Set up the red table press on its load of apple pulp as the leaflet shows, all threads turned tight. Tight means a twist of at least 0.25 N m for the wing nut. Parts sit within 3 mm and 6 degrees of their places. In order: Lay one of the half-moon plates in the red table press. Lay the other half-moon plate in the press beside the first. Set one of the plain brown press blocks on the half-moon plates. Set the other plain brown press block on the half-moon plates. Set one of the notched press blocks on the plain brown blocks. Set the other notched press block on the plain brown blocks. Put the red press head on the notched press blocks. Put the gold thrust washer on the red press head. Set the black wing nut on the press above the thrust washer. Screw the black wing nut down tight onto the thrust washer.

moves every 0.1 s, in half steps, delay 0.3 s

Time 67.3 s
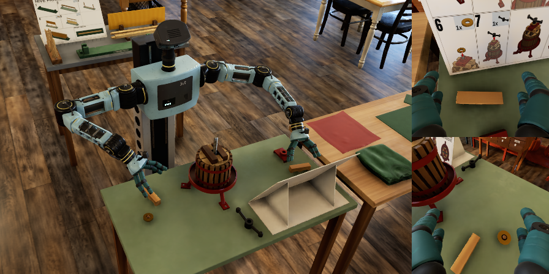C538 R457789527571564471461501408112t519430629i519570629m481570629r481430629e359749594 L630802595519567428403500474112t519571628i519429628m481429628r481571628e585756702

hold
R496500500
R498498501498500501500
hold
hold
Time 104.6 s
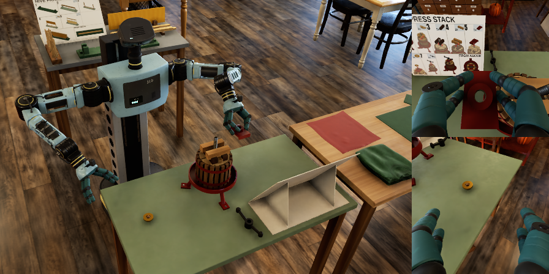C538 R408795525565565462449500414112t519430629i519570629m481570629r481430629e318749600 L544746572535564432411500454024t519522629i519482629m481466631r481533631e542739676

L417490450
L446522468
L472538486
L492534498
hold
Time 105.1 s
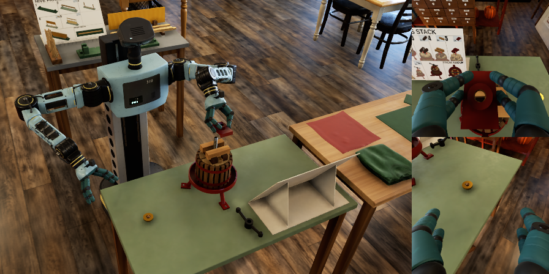C538 R408796525565565462449500414112t519430629i519570629m481570629r481430629e318749600 L524737559534564432411499455024t519522629i519482629m481466631r481533631e534733661

L500506504500502500500
hold
hold
hold
hold
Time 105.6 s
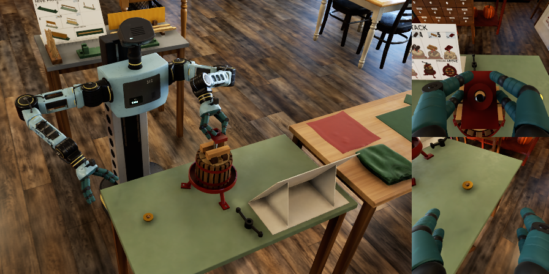C538 R408795525565565462449500414112t519430629i519570629m481570629r481430629e318749600 L522743558534564431411499455024t519522629i519482629m481466631r481533631e534735661

hold
L499502503506500503500
L501506502515500506500
L501508502515500506500
L502506504
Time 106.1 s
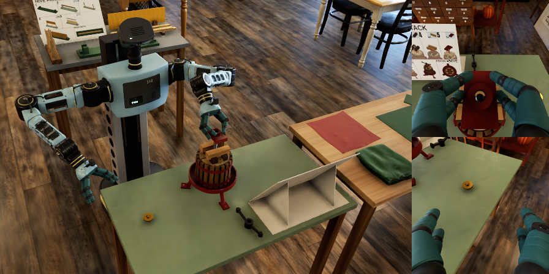C538 R408795525565565462449500414112t519430629i519570629m481570629r481430629e318749600 L522743558534564431411499455024t519522629i519482629m481466631r481533631e534735661

L500504504
hold
hold
hold
hold
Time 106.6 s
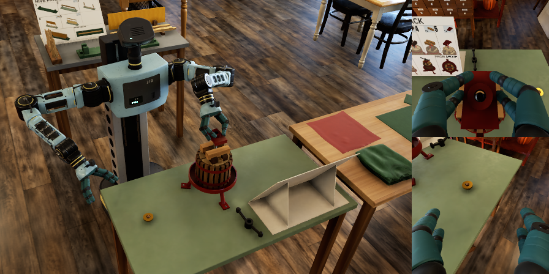C538 R408796525565565462449500414112t519430629i519570629m481570629r481430629e318749600 L522745558532570436411500455024t519522629i519482629m481466631r481533631e533734659

hold
hold
hold
hold
L499496503504498503500
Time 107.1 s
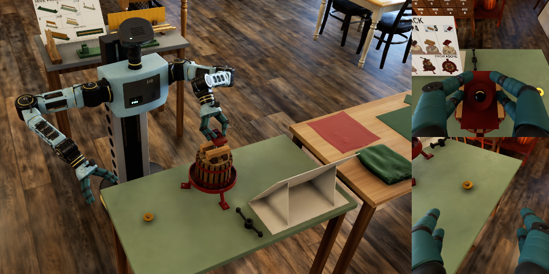C538 R408796525565565462449500414112t519430629i519570629m481570629r481430629e318749600 L522745558532570436411500455024t519522629i519482629m481466631r481533631e533735659

L499496503505498504500
L498500501505498504500
L499506503
L500510504
L500512504
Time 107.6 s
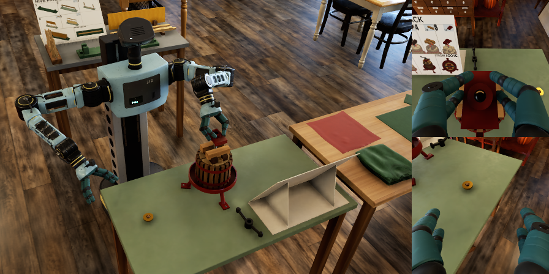C538 R408795525565565462449500414112t519430629i519570629m481570629r481430629e318749600 L522745558532571437411500455024t519522629i519482629m481466631r481533631e532734658

L500512504
L500512504
L500512504
L500512504
L500512504
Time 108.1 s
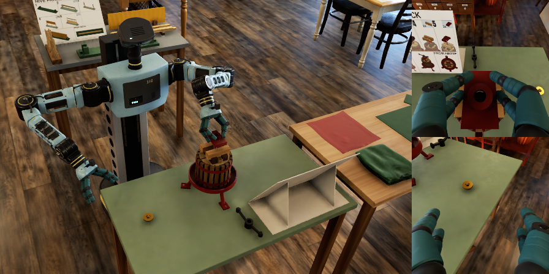C538 R408795525565565462449500414112t519430629i519570629m481570629r481430629e318749600 L522748558531572438411500454024t519522629i519482629m481466631r481533631e533735658

L499512503
L499512503
L499512503
L498512505
L498512505
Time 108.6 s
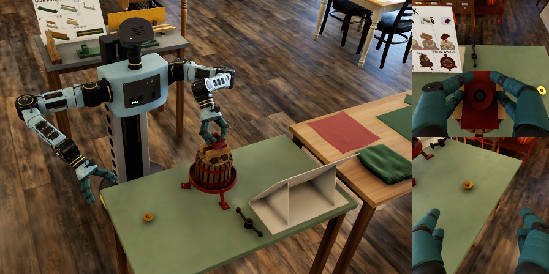C538 R408795525565565462449500414112t519430629i519570629m481570629r481430629e318749600 L522751558532572438411499454024t519522629i519482629m481466631r481533631e533737659

L500512504
L500512504
L500512504
L500512504
L500512504
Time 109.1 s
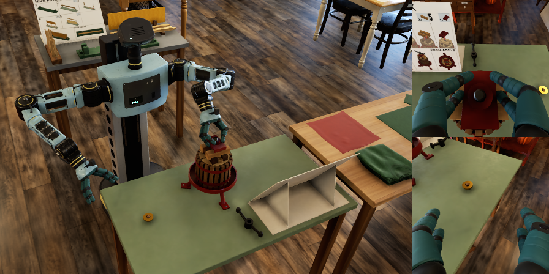C538 R408795525565565462449500414112t519430629i519570629m481570629r481430629e318749600 L522754558531572438411500454024t519522629i519482629m481466631r481533631e534738659

L500512504
L499510503
L499506503
hold
hold
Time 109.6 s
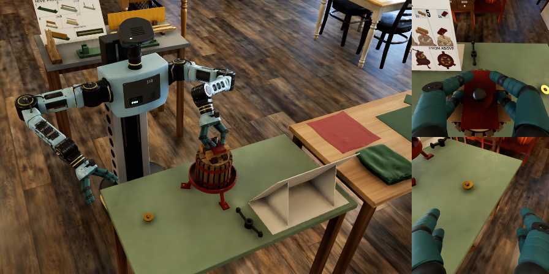C538 R408795525565565462449500414112t519430629i519570629m481570629r481430629e318749600 L522757558532572438411499454024t519522629i519482629m481466631r481533631e534740659

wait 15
Lt500502500i500498500m500513498r500488498
Lt500509502i500489502m500504500r500497500
Lt500519502i500478503m500494500r500508500
Lt500520501i500476502m500490500r500512500
Lt500514500m500489500r500512500
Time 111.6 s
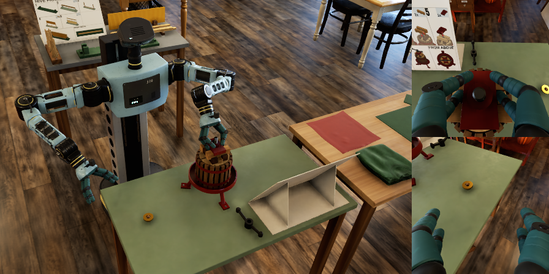C538 R408795525565565462449500414112t519430629i519570629m481570629r481430629e318749600 L522757558531572438411500454029t519525630i519479629m481465631r481533631e534740659

L502498504500500500500m500493500r500507500
Lm500497500
hold
R517500498t500510502i500491502m500488502r500510502 L501488502t500502500i500498500m500499500r500502500
R550504486t500511502i500490502m500487502r500512502 L499466503i500498500
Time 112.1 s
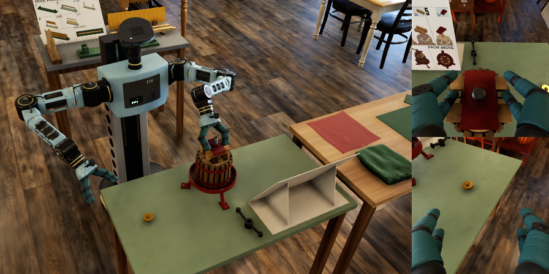C538 R408795525565565462449500414112t519430629i519570629m481570629r481430629e318749600 L522758558531572438411500454073t519545631i519456631m481455631r481545631e534740659

R585506476500502500500t500510502i500489502m500490501 L500436504
R612510468t500514501i500486501m500488500r500514501 L503408510
R627510464t500513500i500487500m500488500r500513500 L510410531500504500500
R633512463t500511500i500488500m500488500r500512500 L523442570497510499500
R633510463497502499500t500511500i500488500m500488500r500511500 L538488602495514498500
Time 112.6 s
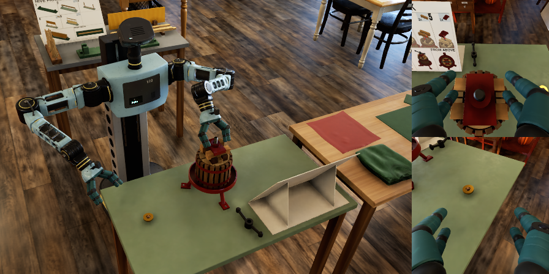C538 R416796522565565462449500414101t519442631i519559631m481558631r481441631e321749594 L522752558531572438411500454076t519546631i519454631m481454631r481546631e533738659

R634512465497504499500t500502500i500496500m500497500r500503500 L552532620495514498500
R624516468t500506500i500491500m500492500r500509500e607504429 L560560620496514497500e556546638
R604524472t500501500i500499500m500499500r500501500 L558576614497512499500
R573524478t500505500i500494500m500494500r500506500 L558584610497512499500
R540516489t500502500i500498500m500498500r500502500 L559588607497512499500
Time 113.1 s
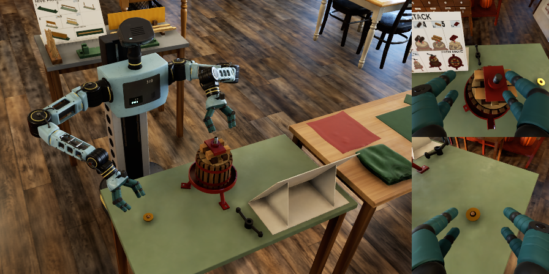C538 R445800513565565461448501415069t519457631i519543631m481543631r481457631e344751571 L530746575527569433408499462076t519546631i519454631m481454631r481547631e542739677

Rt500503500i500494500m500495500r500506500 L561588606497512499500
R503500501t500500499i500499500m500500499r500501500 L562590605499512498500
Rt500499500i500501500m500501500r500499500 L562590603497512499500
Rt500499500i500502500r500498500 L561590601497512499500
L562590600497512499500
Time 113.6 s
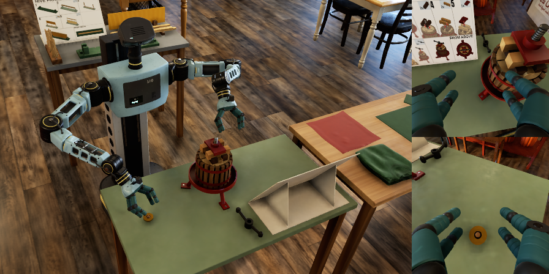C538 R455803510565565460448500415059t519462631i519538631m481538631r481463631e352752567 L541762594523567429405500469076t519546631i519454631m481454631r481547631e546746702

L562588600497510499500
L562588600497510499500
L561588601497510499500
L557580594497510499500e456492561
L549568580497508499500e467496539
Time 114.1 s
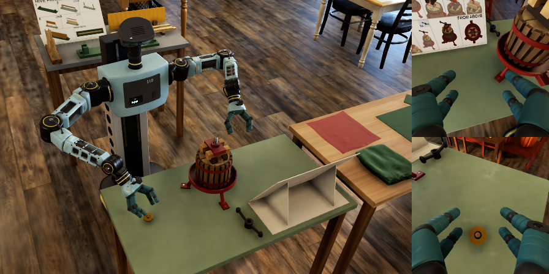C538 R455803510565565460447500415062t519461631i519539631m481539631r481461631e353752567 L555782617517565426403500478076t519546631i519454631m481454631r481547631e535747733

L537550559
L521530534500504500500
hold
hold
hold
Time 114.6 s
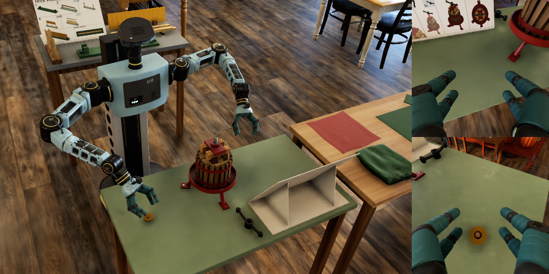C538 R455803510565565460447500415062t519461631i519539631m481539631r481461631e353752567 L565796632513564424401500483076t519546631i519454631m481454631r481547631e528745743

hold
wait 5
R502528504
R505556509499502498500
R505574509
R504572507t500506500i500494500m500494500r500506500
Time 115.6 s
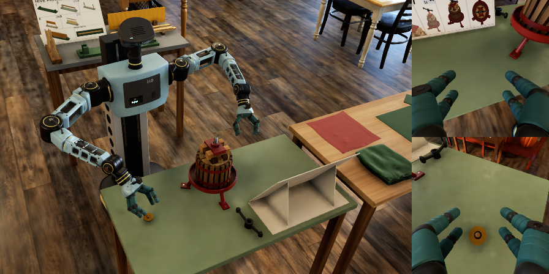C538 R455804510565565460447500415062t519461631i519539631m481539631r481461631e353752567 L565796632512564424401500484076t519546631i519454631m481454631r481547631e528745743

R500552504t500512500i500488500m500488500r500512500
R499530503t500512500i500488500m500488500r500512500
Rt500512500i500488500m500488500r500512500
Rt500511500i500488500m500488500r500512500
R498500501t500502499i500496499m500496499r500505499
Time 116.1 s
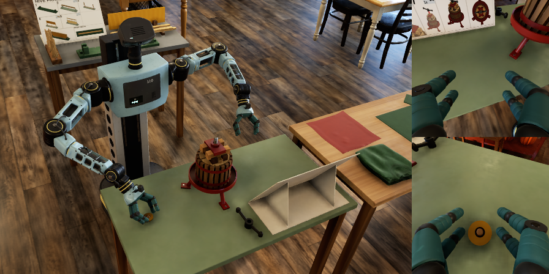C538 R456816511565564459447500415046t519469631i519532631m481532631r481468631e355756566 L565796632512564424401500484076t519546631i519454631m481454631r481547631e528745743

Rt500501499i500496498m500492497r500508497
Ri500498498
hold
Rr500508498
hold
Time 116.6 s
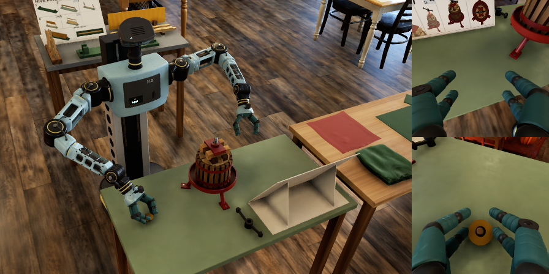C538 R456817511565564459447500415026t519478630i519521630m481527631r481473631e355757566 L565796632512564424401499484076t519546631i519454631m481454631r481547631e528745743

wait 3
R498474501
R502446504e491474500
R513414511500494500500
R529398523500486500500
R548390537500478500500 L499498503
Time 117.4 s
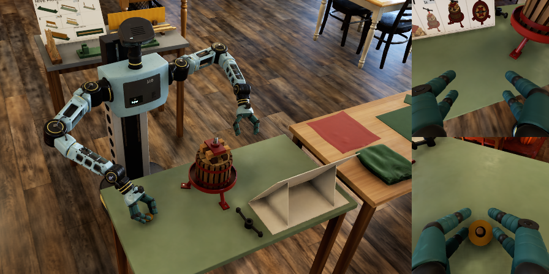C538 R456815511565564459447500415024t519479630i519519629m481527631r481473631e355756566 L565796632512564424401499484076t519546631i519454631m481454631r481547631e528745743

R563390548500474500500
R575392557500472500500
R581394560500472500500
R583398564500474500500e556462485
R583400564502474499500
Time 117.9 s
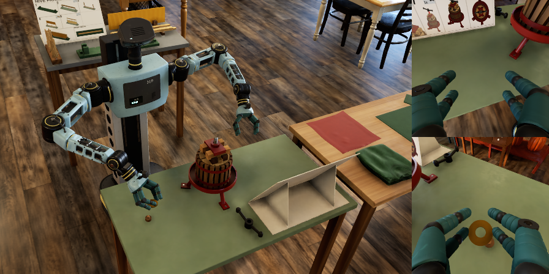C538 R464795517569564467457500410024t519479630i519519629m481527631r481473631e357749565 L565796632512564424401500483076t519546631i519454631m481454631r481547631e528746743

R584402565502474499500
R584402565502474499500
R587402566500474500500
R586404565500474500500
R587404566499472498500
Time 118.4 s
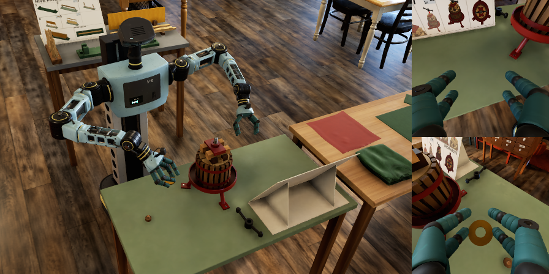C538 R480776529573565479472500404024t519479630i519519629m481527631r481473631e366743563 L565796632512564424401500483076t519546631i519454631m481454631r481547631e528745743

R585404567499472498500e590462510
R585404567499474498500
R585404567500474500500
R588408568500472500500
R588416568500470500500
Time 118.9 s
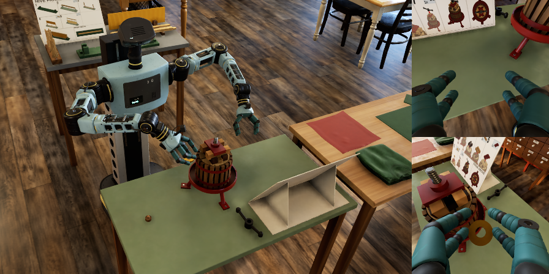C538 R498757542576565493491500400024t519479630i519519629m481527631r481473631e383737562 L565796632512564424401500483076t519546631i519454631m481454631r481547631e528745743

R584440565501470497500
R573472558501472497500
R549510539501480497500
R522534520499488498500
R506534506
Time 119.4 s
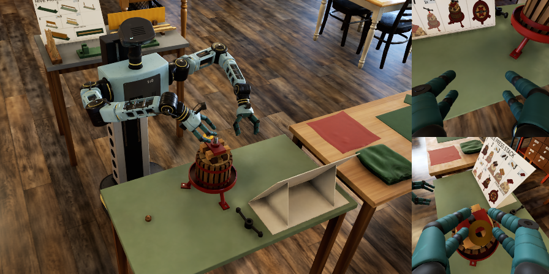C538 R518739557575566511514501401024t519479630i519519629m481527631r481473631e410729571 L565796632512564424401499483076t519546631i519454631m481454631r481547631e528745743

R496520500
Re497498499
R496500502
hold
hold
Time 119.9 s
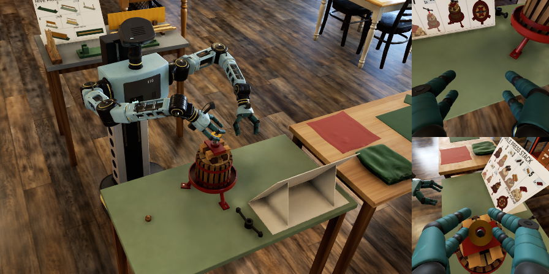C538 R523743561574565516521501402024t519479630i519519629m481527631r481473631e413732572 L565796632512564424401499484076t519546631i519454631m481454631r481547631e528745743

hold
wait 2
R496502500499500498500
R494506501
R494508501
R496508500
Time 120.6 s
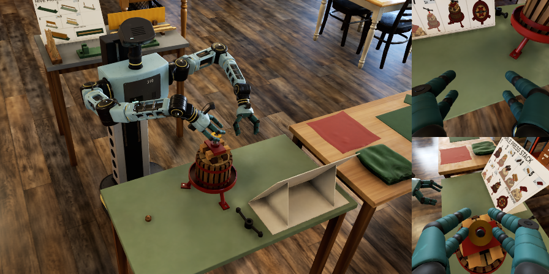C538 R523743561574565516521501402024t519479630i519519629m481527631r481473631e412731572 L565796632512564424401499484076t519546631i519454631m481454631r481547631e528745743

hold
hold
hold
hold
hold
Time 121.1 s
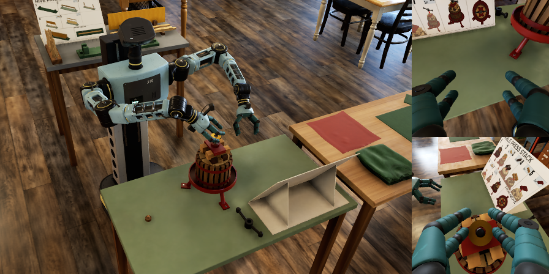C538 R523745561575565516521500402024t519479630i519519629m481527631r481473631e411732571 L565796632512564424401499484076t519546631i519454631m481454631r481547631e528745743

R496498500
hold
R494498501
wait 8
R497498499499502498500
R498500501
R498502501
R498506501
